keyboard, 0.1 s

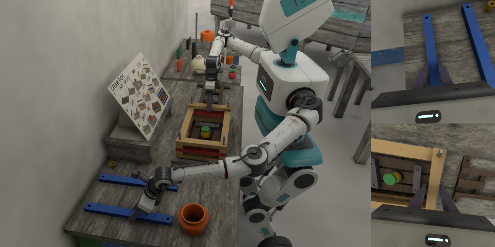R 127 781 1259, 0 100 0, 18 0 98, 46. L -204 881 642, -49 87 10, 19 0 98, 31. Base. Camera 900, 0 58 81, 100 1 0

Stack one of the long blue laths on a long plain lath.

R> r8 w1 L> r9 w1 x14
